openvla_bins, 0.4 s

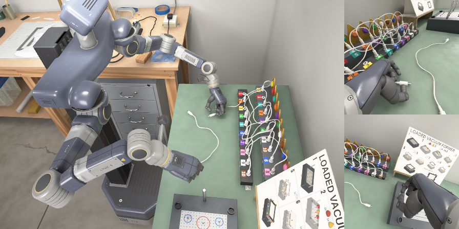R 59 183 868, 19 44 88, 94 18 -29, 0, tips 18 36 106, 18 57 108, 6 44 75, -10 40 66, -22 39 60. L 212 -2 1334, -25 87 43, -72 -46 51, 17, tips 17 -24 107, 17 -70 108, 6 -43 74, -10 -40 66, -21 -39 60. Base. Camera 1032, -11 -66 -74

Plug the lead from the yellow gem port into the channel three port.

128 128 128 128 128 128 0 128 128 128 128 128 128 128 128 128 128 128 128 128 128 128 128 131 130 128 128 128 39 129 125 128 128 130 128 128 128 128 128 128 128 128 128 128 128 128 128
